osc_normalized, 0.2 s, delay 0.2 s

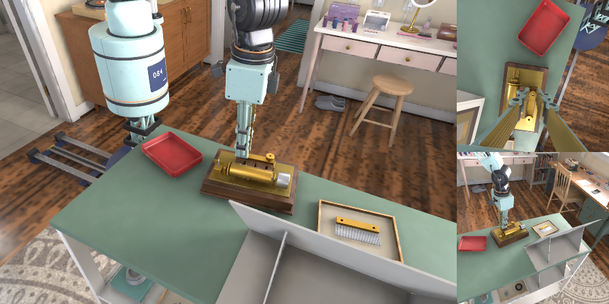R 688 -407 99, 0 0 -100, -16 99 0, 20. Base. Camera 872 -965 576, -28 71 -65, 91 41 4

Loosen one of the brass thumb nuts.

[0.000, 0.000, 0.000, -0.002, -0.007, 0.481, 0.82, 0.000, 0.000, 0.000]
